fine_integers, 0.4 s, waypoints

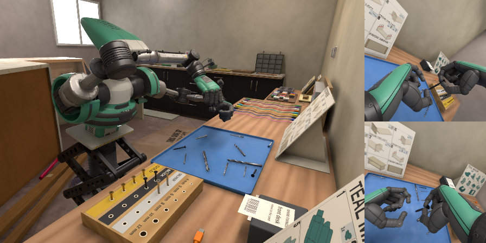R 544 98 191, 9 10 -99, 92 -40 5, 0, tips 17 35 106, 19 52 108, 7 44 67, -10 41 59, -22 41 54. L 548 134 164, -18 -98 -10, -98 18 0, 12, tips 17 -28 106, 17 -66 108, 6 -44 74, -10 -41 65, -22 -39 59. Base. Camera 862 -737 426, -46 83 -32, 87 49 4
54368,9842,19125,-25902,-17020,-2122,0,1747,3542,10606,1942,5199,10786,678,4408,6688,-982,4111,5931,-2169,4053,5368,54815,13426,16378,11434,-13711,10319,1195,1744,-2796,10624,1749,-6600,10788,633,-4382,7394,-1026,-4124,6450,-2163,-3855,5915,0,0,0

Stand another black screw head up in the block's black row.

54456,2358,19022,-26513,-16691,-1713,0,1842,3843,10463,1991,4836,10552,678,4417,6690,-987,4124,5921,-2131,4047,5443,53764,14726,15093,9403,-18209,9361,1188,1741,-2748,10631,1704,-6571,10778,632,-4390,7414,-1026,-4024,6550,-2140,-3867,5957,0,3,2
